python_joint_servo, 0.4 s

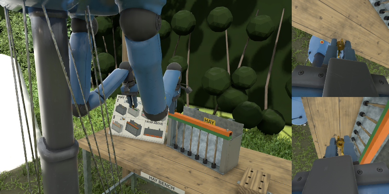R joints -34 24 94 0 -114 -84, 493 66 316, 8 5 -100, 88 46 9, 18. L joints 8 -13 140 0 -113 29, 364 256 316, 24 3 -97, 59 -80 12, 18. Torso joints 830. Base. Camera -283 -752 687, 57 78 -26, 81 -58 3
right.servo_j([-0.600, 0.424, 1.649, -0.005, -1.981, -1.458])
right.gripper.move(0.018)
left.servo_j([0.145, -0.223, 2.438, 0.007, -1.968, 0.513])
left.gripper.move(0.018)
torso.move(0.830)
base.move(0.000, 0.000, 0.000)

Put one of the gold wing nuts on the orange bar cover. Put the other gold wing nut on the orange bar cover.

right.servo_j([-0.538, 0.433, 1.635, 0.002, -1.977, -1.517])
right.gripper.move(0.000)
left.servo_j([0.101, -0.143, 2.369, -0.025, -1.982, 0.616])
left.gripper.move(0.000)
